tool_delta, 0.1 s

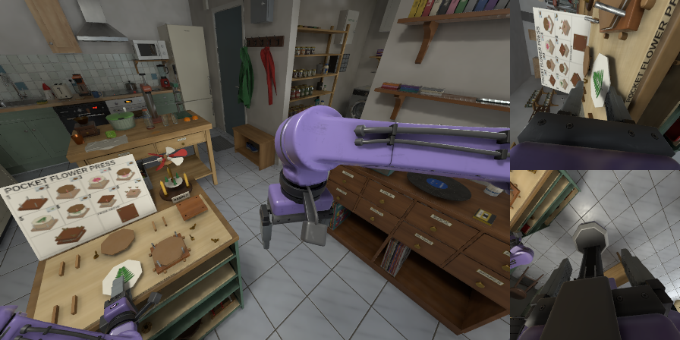R 73 310 214, 0 100 0, 99 0 14, 94. L -428 633 251, -59 24 77, 14 97 -20, 42. Camera 1537, 0 57 82, 100 0 0

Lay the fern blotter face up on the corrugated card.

R500500500500500500500 L500500501
